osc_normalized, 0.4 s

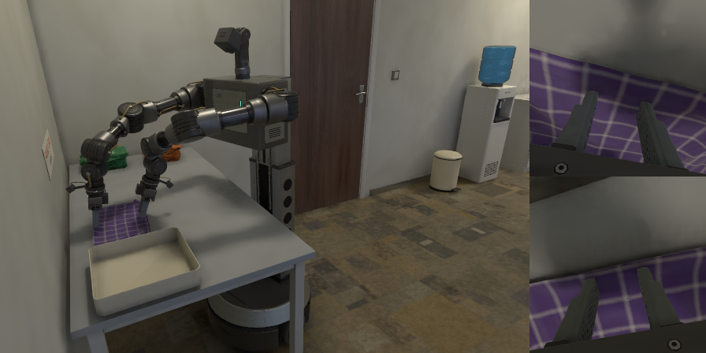R 689 -174 815, 14 -6 -99, -36 -93 0, 39. L 528 -116 815, 35 -14 -93, 35 94 0, 40. Base. Camera 1080 1162 1454, -66 -67 -36, -71 71 -2

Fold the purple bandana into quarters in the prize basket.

[-0.004, 0.000, -0.078, 0.000, 0.001, 0.012, 0.28, 0.000, -0.003, -0.073, 0.005, -0.006, 0.001, 0.28, 0.000, 0.000, 0.000]
